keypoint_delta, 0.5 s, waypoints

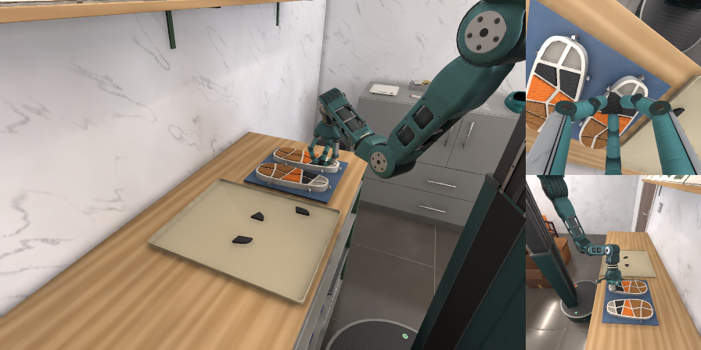R 215 524 982, -11 99 -1, -43 -5 -90, 23, tips 0 -19 152, 18 10 152, -17 10 152. Base. Camera 622, 0 51 86, 100 -1 0

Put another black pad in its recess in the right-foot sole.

R566532564475497497474495533t500507497i491495496m508495496 B500500500
